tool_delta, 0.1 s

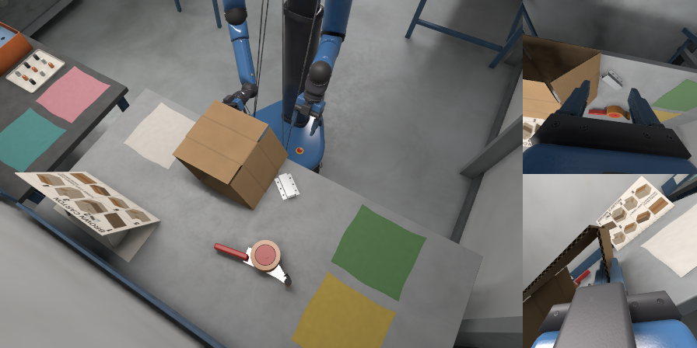R -239 1139 801, -58 -15 -80, -74 50 45, 7. L 106 1048 689, -21 91 -36, 86 0 -51, 69. Base. Camera 1239, -4 90 43, 100 5 0

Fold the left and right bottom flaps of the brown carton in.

R501501501500500499493 L500493501500498500500 B500500500
